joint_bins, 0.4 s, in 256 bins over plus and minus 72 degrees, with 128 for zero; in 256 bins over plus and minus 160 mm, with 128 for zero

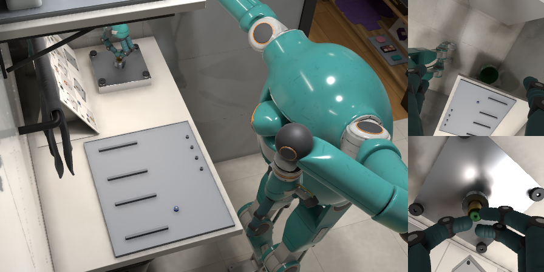R joints 58 102 -57 85 -76 79 56, 399 -581 89, -1 -1 -100, -55 83 0, 4, tips 0 -13 130, 12 12 131, -12 6 130. L joints 112 96 -64 115 -58 109 66, 339 320 319, -1 0 -100, 96 26 -1, 126, tips 0 75 145, 12 -74 147, -12 -74 147. Torso joints 468. Base. Camera 849 885 1350, -33 -59 -74, -90 42 6

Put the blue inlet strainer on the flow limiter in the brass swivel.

131 129 131 133 128 133 134 35 128 124 128 128 132 128 128 135 129 128 128 128 128 128 128 128 255 128 128 128 128 128 128 128 128 128 128 128 128 128
